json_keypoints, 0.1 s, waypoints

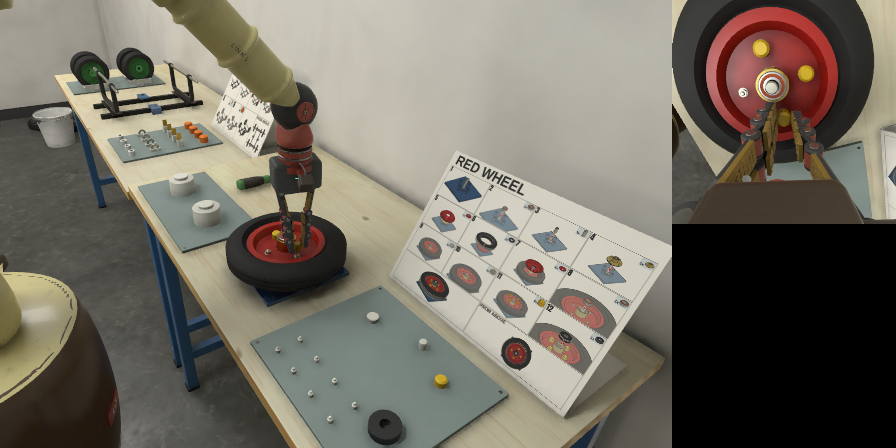R 549 224 90, 0 0 -100, 99 15 0, 19. Base. Camera 461 -579 612, 18 84 -52, 98 -19 3
{"arm": {"points": [548.7, 223.7, 209.7, 529.7, 221.0, 89.7, 567.8, 226.9, 89.7]}, "base": [0.0, 0.0, 0.000]}

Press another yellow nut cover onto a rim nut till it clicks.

{"arm": {"points": [548.5, 221.7, 189.7, 533.3, 219.6, 69.7, 563.5, 224.3, 69.7]}, "base": [-0.2, 0.4, 0.000]}
